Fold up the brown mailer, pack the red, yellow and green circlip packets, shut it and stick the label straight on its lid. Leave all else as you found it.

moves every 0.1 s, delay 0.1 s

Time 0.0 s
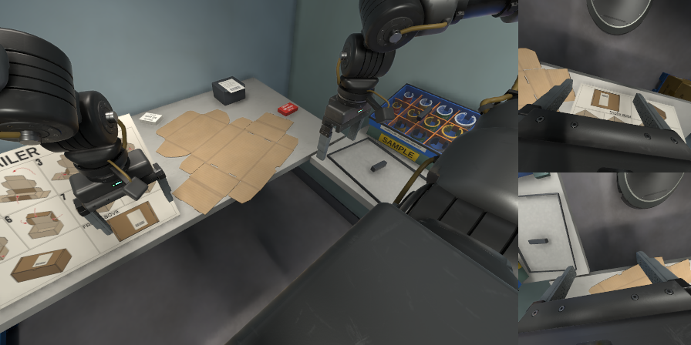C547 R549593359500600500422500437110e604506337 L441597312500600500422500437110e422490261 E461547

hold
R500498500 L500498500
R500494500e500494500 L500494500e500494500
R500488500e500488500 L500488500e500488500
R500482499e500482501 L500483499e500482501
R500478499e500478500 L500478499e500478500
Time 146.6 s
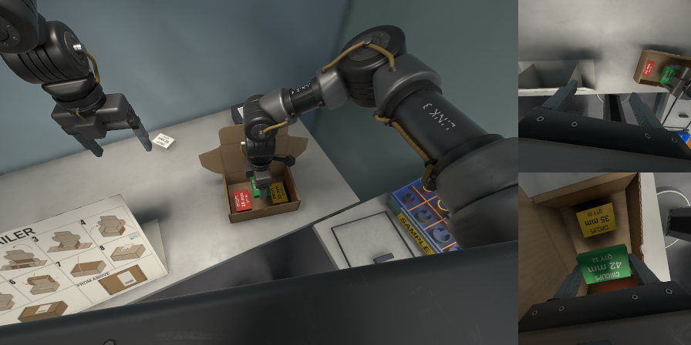C557 R501666342500600500521499402079e550557341 L427598328500600500599500515094e379510294 E491557

R501543501e499540491
R501532501501501500500e500531492
R501523500
R500514500
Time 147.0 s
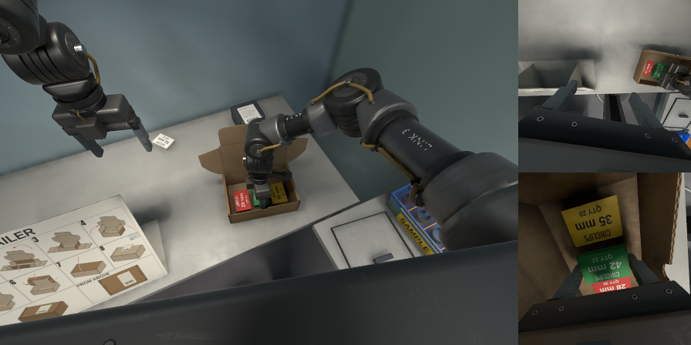C557 R501683342500600500520500402079e548573337 L427598328500600500599500515094e379510294 E491557

R500509500
hold
R501501500500500500514
hold
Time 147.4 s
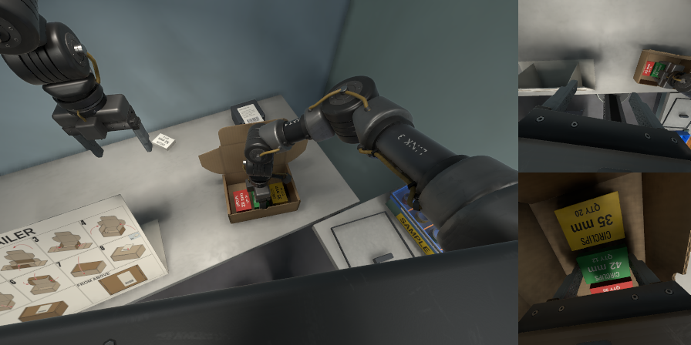C557 R501686343500600500520500402079e547577336 L427598328500600500599500515094e379510294 E491557

hold
hold
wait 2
R500499500
R500493500
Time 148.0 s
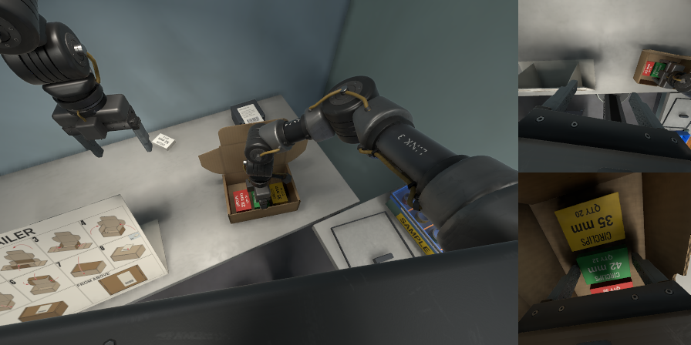C557 R501686343500600500520500402093e547577336 L427598328500600500599500515094e379510294 E491557

R500484500
R499469500
R500457500
R500448500e508460510
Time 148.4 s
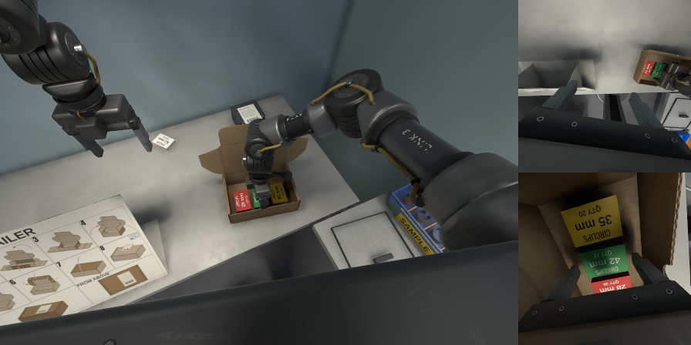C557 R501680342500600500520500402093e549572337 L427598328500600500599500515094e379510294 E491557

R501450499
R500466500
R500487500
R500499500
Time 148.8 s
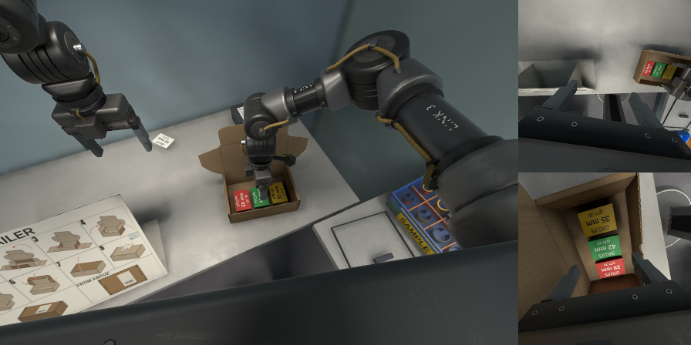C557 R501661343500600501520501402093e552558341 L427598328500600500599500515094e379510294 E491557

hold
hold
hold
hold
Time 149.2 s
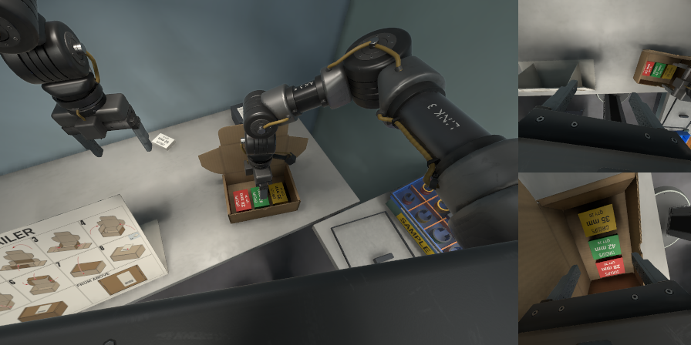C557 R501661343500600500520500402093e552558341 L427598328500600500599500515094e379510294 E491557

R501500499
hold
hold
hold
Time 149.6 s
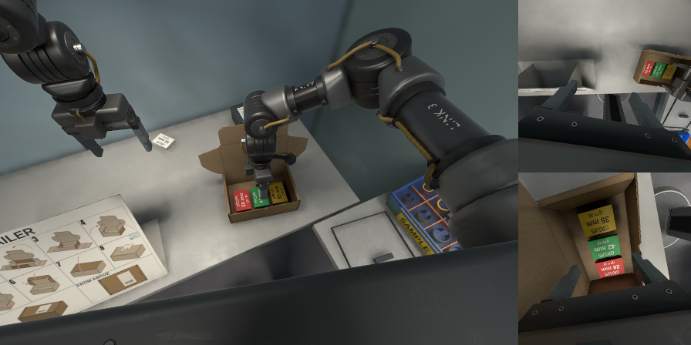C557 R501661343500600500520500402093e552558341 L427598328500600500599500515094e379510294 E491557

R508475487499503500500 L489511508500491502500e503499502
R517450475497507500497 L478522516499480503497e504504506
R528436472494517500500 L477524517498470505500
R537440476489527499500 L485520513498464506500
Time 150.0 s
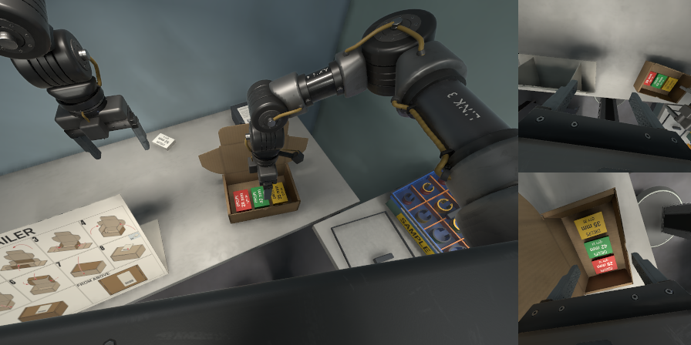C557 R506649336500600498513498401092e557552342 L421604332497600498595503533092e380511295 E491557

R549447487487534500497 L490518511497461507500
R558456499486535502500e580476488 L493519510496460506497
R564470512487535504497 L495519509495460505500
R565482522487535505500 L497520508494459504497e516512515
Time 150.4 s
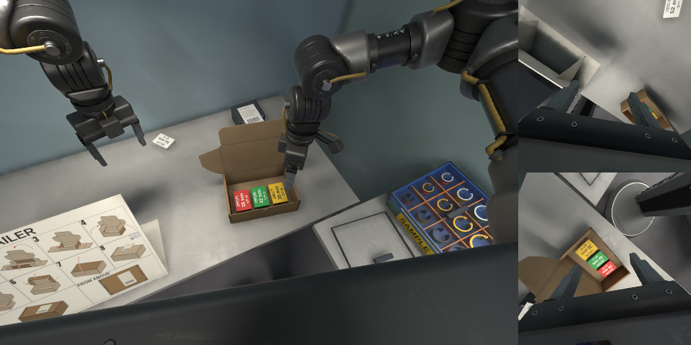C557 R525629333493598483469482407084e582540340 L417612336492599490563513576088e384517301 E491557

R562496530488535506497 L499520508494460503500e516512514
R558505538490535507500 L500520509494460503500e512518513
R552515545491535508500 L502520508493460501500e506525511
R544523551492534509500 L504520508493460500497e504526509
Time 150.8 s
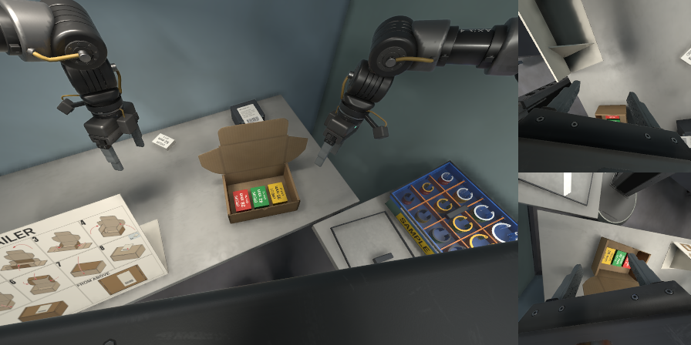C557 R549628346474593476432464436081e612542329 L416620339497597478512523597085e389524307 E491557

R533532555494535511500 L505521508493460499500
R521538557496533511500 L508521508494460498500
R504541552498524508500 L510521508494459497500
R488538543499513504500 L511520508494460496500
